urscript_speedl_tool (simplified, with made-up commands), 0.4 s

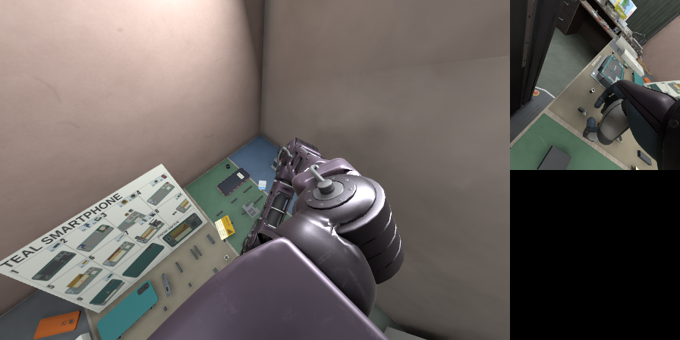R -43 683 18, 0 100 0, -72 0 -69, 11, tips 14 23 91, 14 56 92, 5 36 62, -8 34 56, -18 33 51. Base. Camera 708, 0 84 55, 100 0 0

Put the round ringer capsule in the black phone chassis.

speedl(in_tool([0.005, 0.007, 0.018, 0.00, 0.00, -0.13]), a=5)
rq_move(221)
set_thumb([0.000, 0.000, 0.000])
set_index([0.000, 0.000, 0.000])
set_middle([0.000, 0.000, 0.000])
set_ring([0.000, 0.000, 0.000])
set_little([0.000, 0.000, 0.000])
set_base([0.000, 0.000, 0.000])
